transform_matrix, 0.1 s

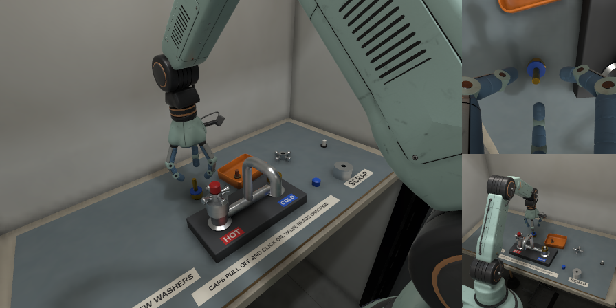R 491 52 104, -1 0 -100, -83 56 0, 59, tips 0 -38 146, 33 19 146, -33 19 147. Base. Camera -1 254 456, 72 -47 -51, -58 -81 -8
matrix: -0.555 -0.832 -0.006 0.491 -0.832 0.555 -0.001 0.052 0.004 0.004 -1.000 0.104; gripper: 0.059; thumb: 0.000 -0.038 0.146; index: 0.033 0.019 0.146; middle: -0.033 0.019 0.147
base: 0.000 0.000 0.000

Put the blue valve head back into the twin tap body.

matrix: -0.526 -0.851 0.003 0.496 -0.851 0.526 0.000 0.057 -0.002 -0.003 -1.000 0.094; gripper: 0.060; thumb: 0.000 -0.037 0.146
